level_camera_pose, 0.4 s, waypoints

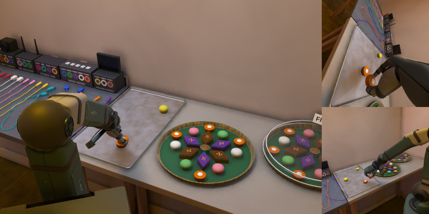R -158 772 1013, 44 87 21, -42 0 91, 18, tips 16 23 124, 15 69 125, 7 44 68. Base. Camera 849, -2 54 84, 100 3 0
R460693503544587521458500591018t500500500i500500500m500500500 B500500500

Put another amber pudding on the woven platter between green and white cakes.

R489695496549587507485500599003t500503499i500497499
